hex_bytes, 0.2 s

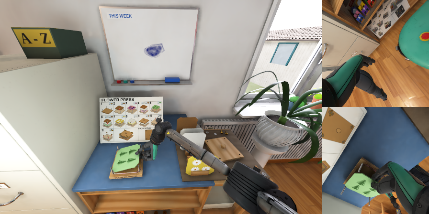R -116 520 406, -89 44 -7, 45 90 0, 0, tips 15 40 124, 24 52 126, 7 53 126, -10 43 56, -22 42 51. L -375 936 -91, -17 92 -35, 7 -34 -94, 96, tips 15 12 123, 21 -106 124, 4 -106 125, -13 -107 122, -28 -104 102. Base. Head -3 26. Camera 1392, 0 50 87, 100 0 0

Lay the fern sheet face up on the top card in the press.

80589882B800800800FFF800800800800800800800800800800800800800800800800800800800800800000800800800800800800800800800800800800800800800800800800800800
